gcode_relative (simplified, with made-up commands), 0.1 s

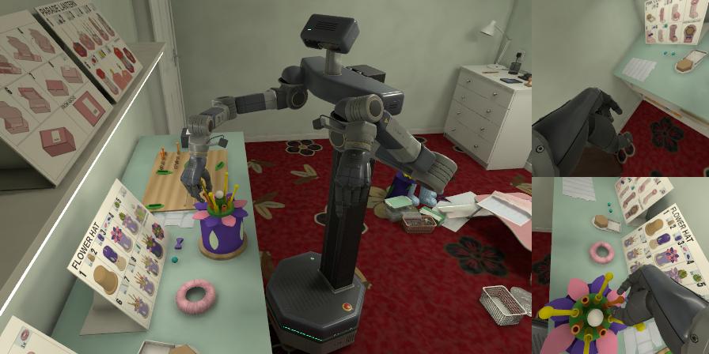R 558 118 1054, -27 0 -96, 78 59 -22, 12, tips 15 28 125, 15 66 126, 6 43 73, -10 40 65, -22 39 59. L 302 520 1219, 0 0 -100, -64 -77 0, 26, tips 15 -18 125, 15 -75 126, 6 -44 74, -10 -40 66, -22 -39 60. Base. Camera 736 1095 1730, -32 -79 -53, -93 38 0

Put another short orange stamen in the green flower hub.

T1 G91 G1 X1.7 Y0.0 Z8.6 A0.0 B0.0 C0.0 S11.9
T2 G91 G1 X0.0 Y0.0 Z0.0 A0.0 B0.0 C0.0 S26.5
